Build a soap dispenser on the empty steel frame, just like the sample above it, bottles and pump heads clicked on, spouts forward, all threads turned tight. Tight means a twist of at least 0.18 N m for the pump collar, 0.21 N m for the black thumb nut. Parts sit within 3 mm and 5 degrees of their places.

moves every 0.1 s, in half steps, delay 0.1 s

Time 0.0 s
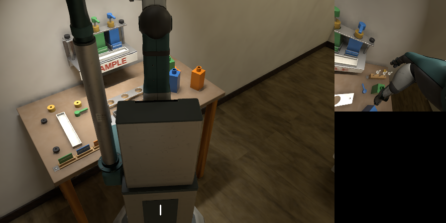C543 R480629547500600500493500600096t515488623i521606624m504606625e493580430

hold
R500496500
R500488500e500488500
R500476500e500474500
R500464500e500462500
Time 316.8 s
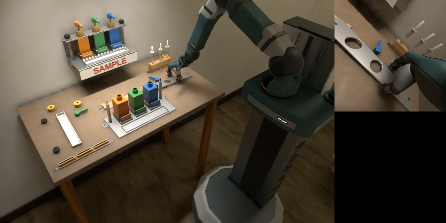C543 R514717555501600500436501577046t516515625i521576625m505575626e559585505

Rt500497500i500504500m500504500
Rt499492499i500511500m500511500
Rt499490499i500512500m499515499
Rt499494500i500506500m499514499
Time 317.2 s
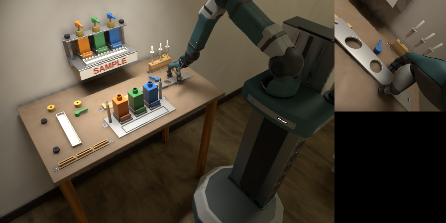C543 R514717555501600500436501577055t517510625i521581626m505580626e559585505

Rt499499500m499507499
Rt499502500m500498500
R499500498
R491500494498504504500m500496500
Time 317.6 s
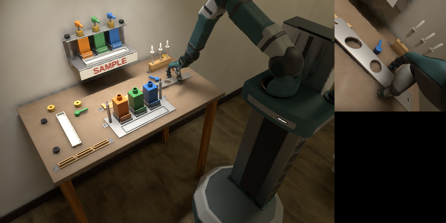C543 R514717555501600500436501577070t515505624i521588626m504592625e559585505

R484498486495506508500m500498500
R478498481495506508500
R475498480495504508500
R474500481496502505500
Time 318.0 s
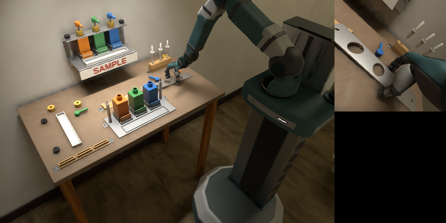C543 R511717552497600497439500579067t515506624i521587626m504588625e558585504

R474500481496500505500
R478498483
R485498488
R491498494498500501500
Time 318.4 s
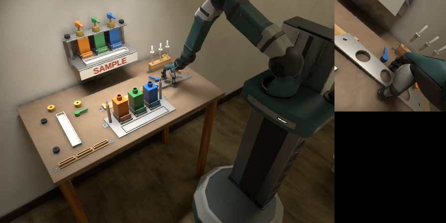C543 R505717548494600495440500580067t515506624i521587626m504588625e555585502

R495500496
hold
R499500498
hold
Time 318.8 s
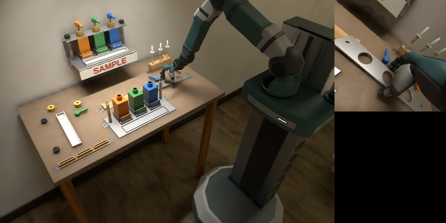C543 R504716547493600494440500580067t515506624i521587626m504588625e555585502

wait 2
Rt500506500i500496500m500495500
hold
Rt500506500i500496500m500495500
Rt500505500i500496500m500495500
Rt500505500i500495500m500495500
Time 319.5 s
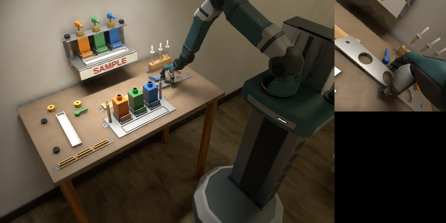C543 R504716547493600494440500580057t515511624i521584626m504583625e555585502

Ri500495500m500495500
Rt500499500i500495500m500495500
Ri500495500m499500500
Rt501513499i500493499m500497499
Rt502529495i500486497m500493498
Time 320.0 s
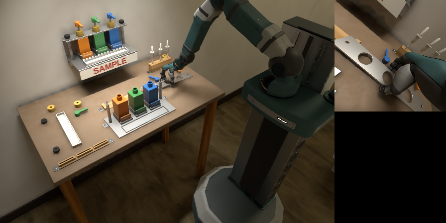C543 R504716547493600494440500580050t515512624i521577626m504577625e555585502

Rt503539490i500479495m500489497
Rt503536490i499478495
Rt503537489i499475494m500486497
hold
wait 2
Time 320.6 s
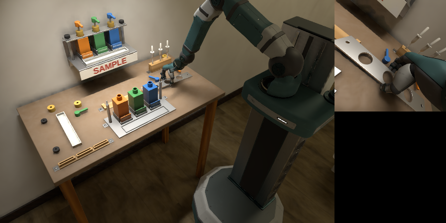C543 R504716547493600494439500580046t515516625i521577625m504577625e555585502

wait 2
R500486500
R500470500
R500466500
R500468500
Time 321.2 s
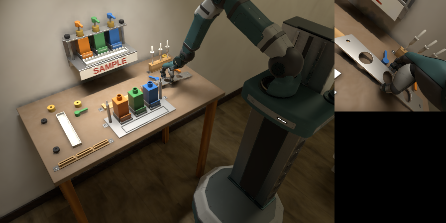C543 R504713547493600494439500580046t515516625i521577625m504577625e556583501

R500474500
R500482500
hold
R500496500
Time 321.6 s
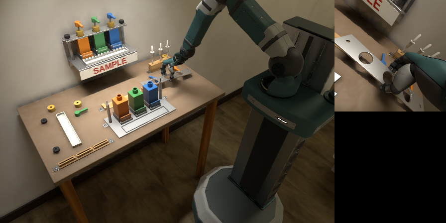C543 R504708547493600494440500580046t515516625i521577625m504577625e557579499

hold
hold
hold
hold
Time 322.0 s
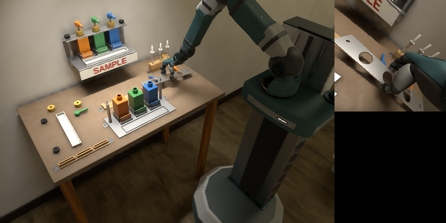C543 R504708547493600494440500580046t515516625i521577625m504577625e557579499

hold
R510466496
R519432493502500499500
R536412486503498498500
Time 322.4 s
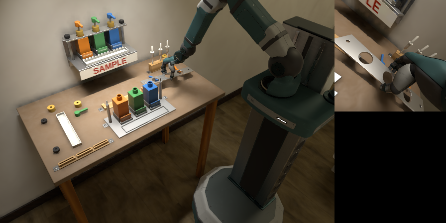C543 R505703547493600495440500580046t515516625i521577625m504577625e558576498

R551410479503498498500
R556412476503498498500
R554414477502498496500
R545430481502498496500
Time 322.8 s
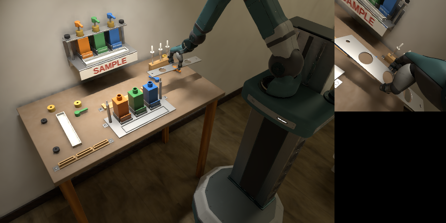C543 R516685542495600498439499579046t515516625i521577625m504577625e569560489

R532450484
R521474492501498497500
R512494497
hold
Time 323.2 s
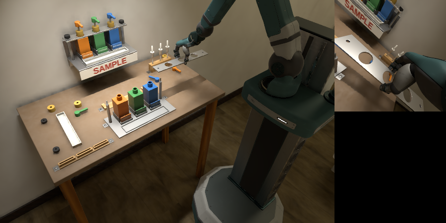C543 R522676540497600499438499578046t515516625i521577625m504577625e577551482

hold
hold
R500498500500500500500 B501500500
B506500500
